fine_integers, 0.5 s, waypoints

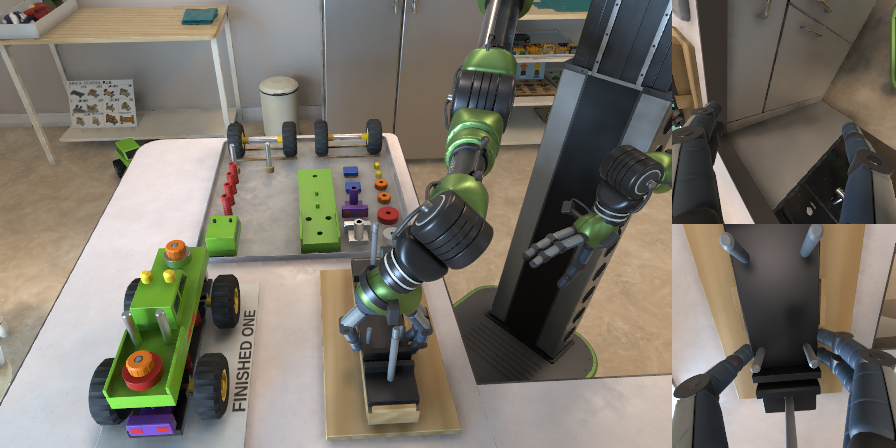R 714 97 973, -3 -3 -100, -81 58 1, 66, tips 0 -41 145, 12 41 147, -12 41 147. L 298 142 900, 65 -24 -72, -68 25 -69, 126, tips 0 75 145, 12 -74 147, -12 -74 147. Base. Camera 1054 405 1567, -49 -61 -63, -78 63 0
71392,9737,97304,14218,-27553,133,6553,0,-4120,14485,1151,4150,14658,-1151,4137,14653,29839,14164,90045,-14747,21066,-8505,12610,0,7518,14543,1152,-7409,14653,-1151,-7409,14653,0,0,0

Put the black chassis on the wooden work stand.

71330,9718,97402,14227,-27526,158,7900,0,-4872,14495,1152,4703,14704,-1151,4692,14688,29843,14156,90050,-14741,21067,-8494,12610,0,7518,14543,1152,-7409,14652,-1151,-7410,14652,4,16,1
